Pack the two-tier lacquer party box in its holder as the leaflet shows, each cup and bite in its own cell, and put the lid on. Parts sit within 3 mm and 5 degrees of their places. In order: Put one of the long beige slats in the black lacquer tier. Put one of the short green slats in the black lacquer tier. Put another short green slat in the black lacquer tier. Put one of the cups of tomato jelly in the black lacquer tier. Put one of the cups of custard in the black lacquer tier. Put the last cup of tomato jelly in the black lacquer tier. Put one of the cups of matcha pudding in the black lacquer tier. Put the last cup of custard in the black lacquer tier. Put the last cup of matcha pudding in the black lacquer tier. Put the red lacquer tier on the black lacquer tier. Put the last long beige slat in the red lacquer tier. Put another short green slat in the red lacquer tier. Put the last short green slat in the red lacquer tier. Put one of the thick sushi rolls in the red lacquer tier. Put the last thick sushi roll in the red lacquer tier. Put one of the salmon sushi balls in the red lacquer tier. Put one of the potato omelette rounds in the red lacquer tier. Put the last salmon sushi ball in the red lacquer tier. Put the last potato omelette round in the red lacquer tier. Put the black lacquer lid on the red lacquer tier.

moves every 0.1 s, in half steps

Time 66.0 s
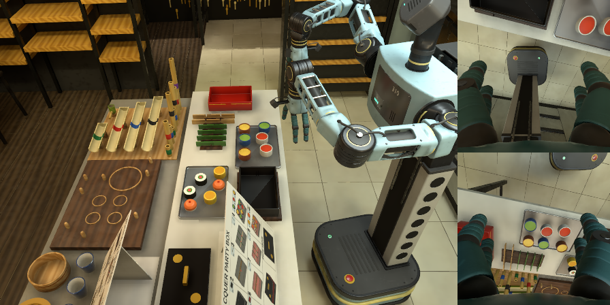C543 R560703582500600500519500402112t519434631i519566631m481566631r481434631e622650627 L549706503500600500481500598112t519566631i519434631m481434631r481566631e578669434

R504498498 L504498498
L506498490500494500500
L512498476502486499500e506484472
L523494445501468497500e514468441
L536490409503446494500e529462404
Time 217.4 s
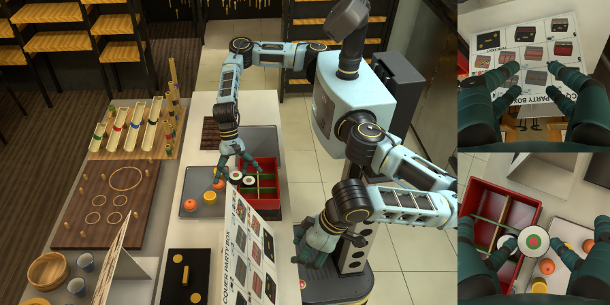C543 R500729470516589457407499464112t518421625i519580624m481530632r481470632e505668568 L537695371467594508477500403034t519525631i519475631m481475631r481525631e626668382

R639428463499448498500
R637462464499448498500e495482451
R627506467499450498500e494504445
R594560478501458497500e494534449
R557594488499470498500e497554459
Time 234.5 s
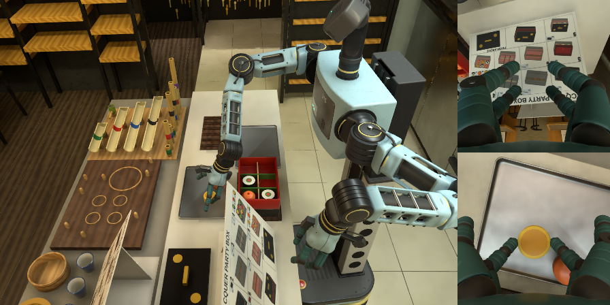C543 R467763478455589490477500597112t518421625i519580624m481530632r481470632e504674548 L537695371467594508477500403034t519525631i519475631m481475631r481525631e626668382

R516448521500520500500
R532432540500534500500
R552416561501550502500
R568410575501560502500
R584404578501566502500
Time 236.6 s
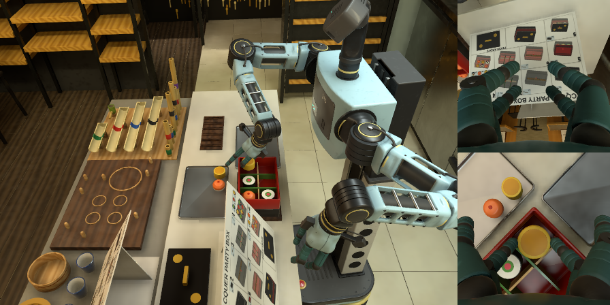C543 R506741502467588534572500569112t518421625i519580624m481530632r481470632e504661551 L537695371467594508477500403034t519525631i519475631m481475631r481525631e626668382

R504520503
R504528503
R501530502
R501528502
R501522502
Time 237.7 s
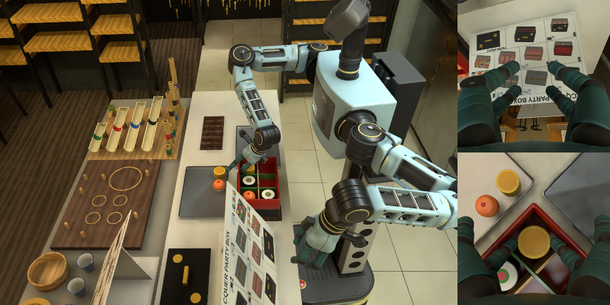C543 R506748502467588534572500569112t518421625i519580624m481530632r481470632e504666549 L537695371467594508477500403034t519525631i519475631m481475631r481525631e626668382

Rm500505500r500495500
hold
Rm500506500r500494500
Rm500502500r500498500
hold
Rm500500499r500500499
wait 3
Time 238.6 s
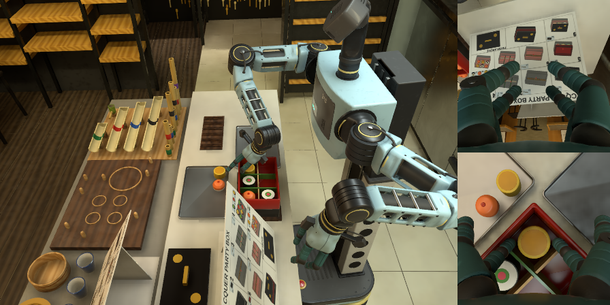C543 R506748502467588534572500569112t518421625i519580624m481534631r481466631e504665549 L537695371467594508477500403034t519525631i519475631m481475631r481525631e626668382

R503484501
R501466502
R491434500500504500500
R472416499500510500500
R430436491499518498500
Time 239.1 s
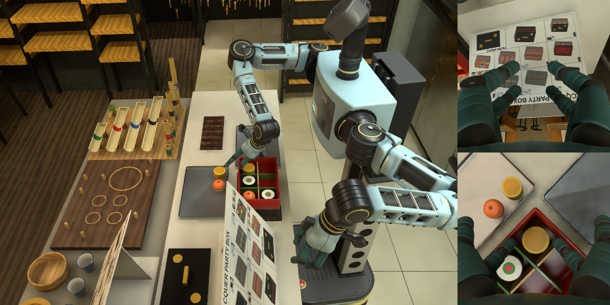C543 R504739502468588535574500568112t518421625i519580624m481534631r481466631e504661551 L537695371467594508477500403034t519525631i519475631m481475631r481525631e626668382

R391480485499524498500
R365532480499528498500
R368568481500528500500
R399596488499524503500
R437612492497520504500
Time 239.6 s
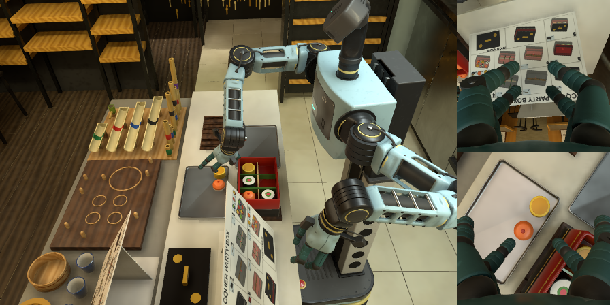C543 R480744498477589540585498553112t518421625i519580624m481534631r481466631e504667546 L537695370467594508477500403034t519525631i519475631m481475631r481525631e626668382

R470600500497512504500
R489576501
R499542503
hold
hold
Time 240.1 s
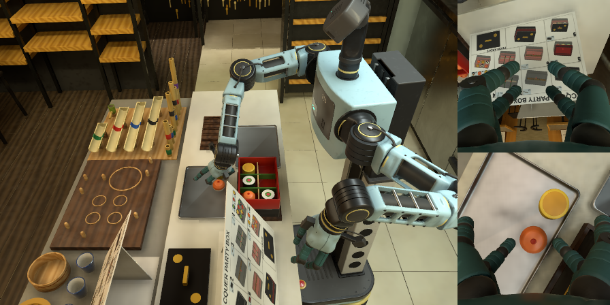C543 R477759497478589541588499548112t518421625i519580624m481534631r481466631e505676542 L537695371467594508477500403034t519525631i519475631m481475631r481525631e626668382

hold
R501500502
hold
R501502502
R501506502
R501516502
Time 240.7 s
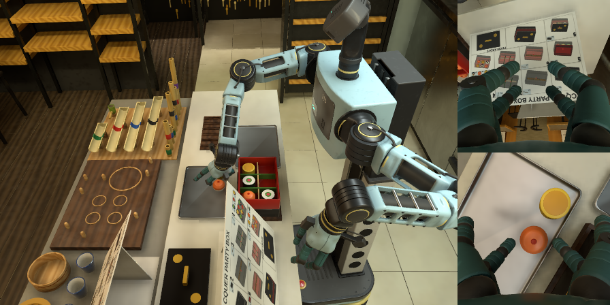C543 R477760497478589541588500548112t518421625i519580624m481534631r481466631e505677542 L537695371467594508477500403034t519525631i519475631m481475631r481525631e626668382

R501526502
R501530502
R503526501
R501516502
hold
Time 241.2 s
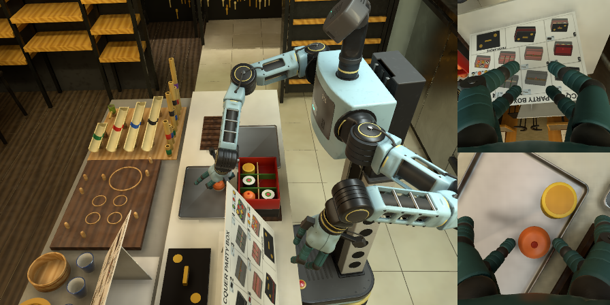C543 R476765497478589541588500548112t518421625i519580624m481534631r481466631e506680540 L537695371467594508477500403034t519525631i519475631m481475631r481525631e626668382

R502502504
hold
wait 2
Rm500495500r500504500
Rm500496501
hold
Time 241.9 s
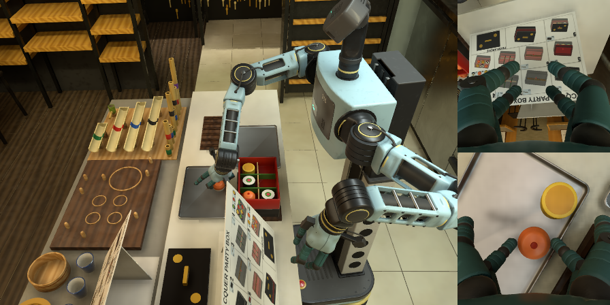C543 R476765497478589541588500548112t518421625i519580624m481531632r481469631e506680541 L537695371467594508477500403034t519525631i519475631m481475631r481525631e626668382

Rm500496500r500503500
Rm500495500r500503501
Rm500494499
hold
Rr500504500
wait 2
R501486502
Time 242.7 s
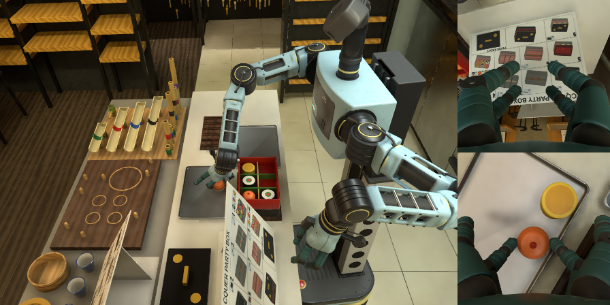C543 R476765497478589540588500548112t518421625i519580624m481529631r481469632e506680541 L537695371467594508477500403034t519525631i519475631m481475631r481525631e626668382

R503466501
R503430501500502500500
R508400503500510500500
R527378504500534500500e496434513 Le500500500
R550370505500562500500
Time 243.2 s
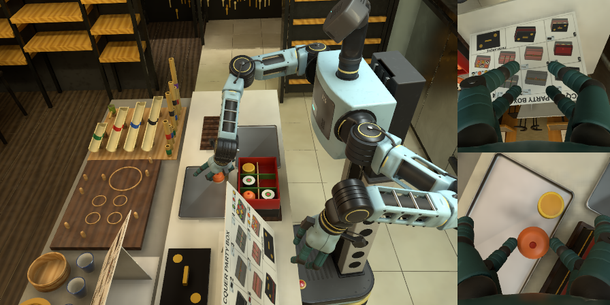C543 R478751497480589541590500543112t518421625i519580624m481529631r481469632e504672544 L537695371467594508477500403034t519525631i519475631m481475631r481525631e626668382

R585386507502582499500
R614410510502592499500
R638440514504594498500e500466518
R649458517503594496500e500470525
R653468517503594496500e499478532
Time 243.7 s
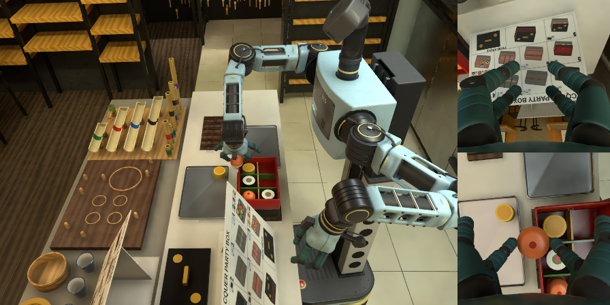C543 R501733499506589545599501484112t518421625i519580624m481529631r481469632e504663548 L537695371467594508477500403034t519525631i519475631m481475631r481525631e626668382

R652478518503594496500e498490544
R630508516503590496500
R604542513502582495500
R565558509502558495500
R534556505
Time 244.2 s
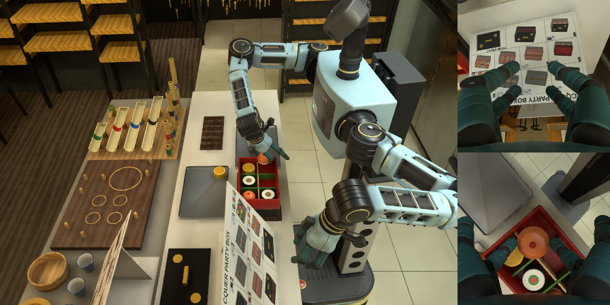C543 R526736502531589534573501431112t518421625i519580624m481529631r481469632e504664556 L537695371467594508477500403034t519525631i519475631m481475631r481525631e626668382

R513536504
R505518502
hold
hold
hold
R502504504
